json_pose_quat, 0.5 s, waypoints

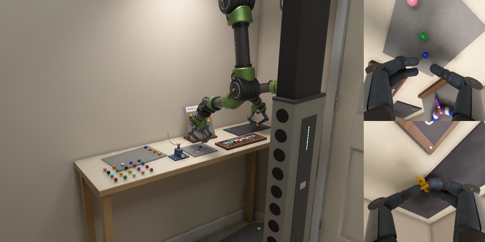R 335 -297 850, 8 -4 -100, 76 65 3, 13, tips 0 -16 128, 12 15 130, -12 14 130. L 366 156 838, 0 -14 -99, 93 36 -5, 20, tips 0 19 129, 12 -18 130, -12 -18 130. Base. Camera -921 1343 1487, 74 -61 -29, -63 -77 -1
{"right": {"position": [0.335, -0.297, 0.850], "rotation": [0.043, 0.418, 0.908, -0.003], "gripper": 0.013, "thumb": [0.000, -0.016, 0.128], "index": [0.012, 0.015, 0.130], "middle": [-0.012, 0.014, 0.130]}, "left": {"position": [0.366, 0.156, 0.838], "rotation": [0.038, 0.563, 0.824, -0.058], "gripper": 0.020, "thumb": [0.000, 0.019, 0.129], "index": [0.012, -0.018, 0.130], "middle": [-0.012, -0.018, 0.130]}, "base": [0.000, 0.000, 0.000]}

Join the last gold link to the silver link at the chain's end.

{"right": {"position": [0.280, -0.229, 0.845], "rotation": [0.040, 0.754, 0.656, -0.010], "gripper": 0.010, "thumb": [0.000, -0.015, 0.128], "index": [0.012, 0.013, 0.130], "middle": [-0.012, 0.014, 0.129]}, "left": {"position": [0.365, 0.155, 0.838], "gripper": 0.019, "thumb": [0.000, 0.018, 0.130], "middle": [-0.012, -0.019, 0.130]}}
